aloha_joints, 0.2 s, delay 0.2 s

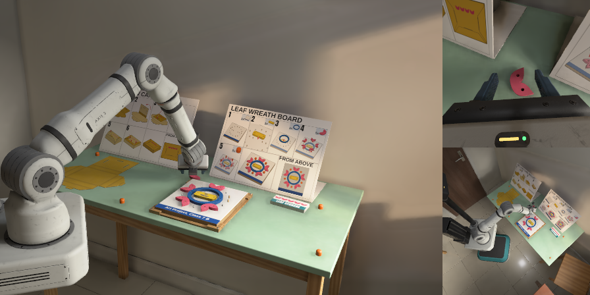R joints -32 54 95 103 31 43, 583 466 807, 19 71 -67, 97 -26 0, 68. Torso joints 482. Camera 175 -1041 1488, 31 89 -35, 95 -31 4
[-0.567, 0.946, 1.653, 1.800, 0.541, 0.749, 0.62, 0.482]

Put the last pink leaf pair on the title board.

[-0.627, 0.861, 1.689, 1.790, 0.333, 0.989, 0.62, 0.482]
